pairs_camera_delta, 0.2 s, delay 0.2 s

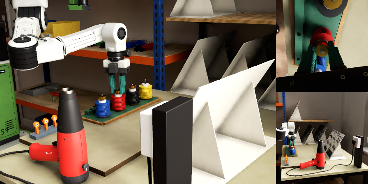R -80 -8 1371, 3 96 28, 95 5 -30, 28. Base. Camera 484, -3 -96 -28

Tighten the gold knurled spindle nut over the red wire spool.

position x=-1 y=+0 z=+0 rotation rx=+0.0 ry=-0.5 rz=-0.1 grip=+15 | base forward=+0 left=+0 turn_left=+0.0
